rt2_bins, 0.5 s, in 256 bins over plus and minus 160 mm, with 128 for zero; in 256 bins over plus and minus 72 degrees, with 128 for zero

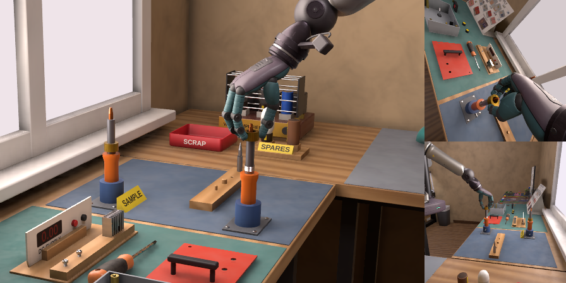R 501 213 179, 3 -2 -100, 50 87 0, 21, tips 15 29 124, 21 65 125, 4 65 125, -12 59 122, -28 62 109. Camera -308 1147 471, 68 -69 -25, -71 -70 2

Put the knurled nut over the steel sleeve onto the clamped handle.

0 128 128 118 128 128 128 239 129 128 128 128 128 128 128 128 128 128 128 128 128 128 128
